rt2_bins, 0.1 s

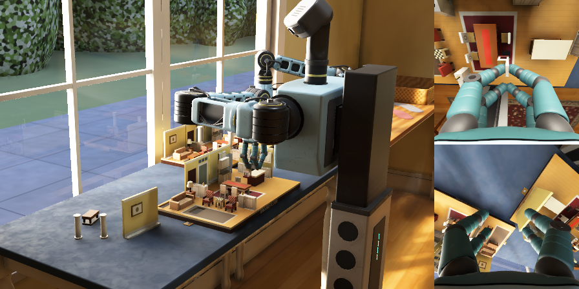R 401 -361 200, 0 0 -100, -50 86 0, 57, tips 19 -36 131, 19 37 131, -19 36 131, -19 -36 131. L 295 -104 105, 0 3 -100, 0 -100 -3, 0, tips 19 9 130, 19 -7 131, -19 -6 130, -19 6 130. Base. Camera -561 1486 671, 51 -82 -27, -84 -54 1

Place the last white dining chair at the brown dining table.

0 128 128 128 128 128 128 125 128 128 128 128 128 128 128 128 128 128 128 128 128 128 128 128 128 128 255 128 128 128 128 128 128 128 128 128 128 128 128 128 128 128
